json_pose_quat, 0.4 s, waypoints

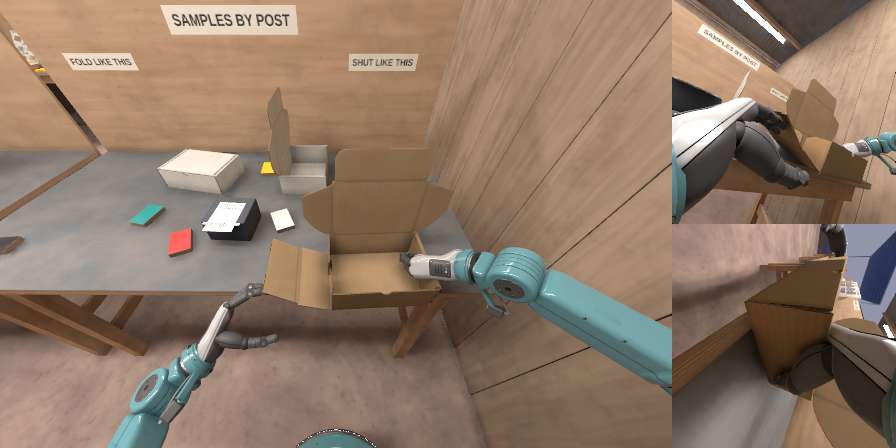R 524 -203 806, 74 -6 -67, 2 100 -8, 3, tips 10 37 123, 17 55 123, 3 56 124. L 381 134 820, 22 -97 -9, -85 -14 -51, 75, tips 15 -2 124, 21 -91 125, 4 -92 125. Base. Head 0 45. Camera 186 0 1273, 71 0 -71, 0 -100 0
{"right": {"position": [0.524, -0.203, 0.806], "rotation": [0.405, -0.007, 0.913, -0.038], "gripper": 0.003, "thumb": [0.010, 0.037, 0.123], "index": [0.017, 0.055, 0.123], "middle": [0.003, 0.056, 0.124]}, "left": {"position": [0.381, 0.134, 0.820], "rotation": [0.263, 0.434, -0.599, 0.619], "gripper": 0.075, "thumb": [0.015, -0.002, 0.124], "index": [0.021, -0.091, 0.125], "middle": [0.004, -0.092, 0.125]}, "base": [0.000, 0.000, 0.000], "head": [-0.002, 0.784]}

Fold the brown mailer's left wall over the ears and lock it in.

{"right": {"position": [0.525, -0.206, 0.791], "rotation": [0.419, -0.005, 0.907, -0.044], "gripper": 0.000, "thumb": [0.019, 0.068, 0.109], "index": [0.020, 0.039, 0.116], "middle": [0.004, 0.046, 0.120]}, "left": {"position": [0.407, 0.109, 0.848], "rotation": [0.149, 0.374, -0.681, 0.611], "index": [0.021, -0.092, 0.125]}}
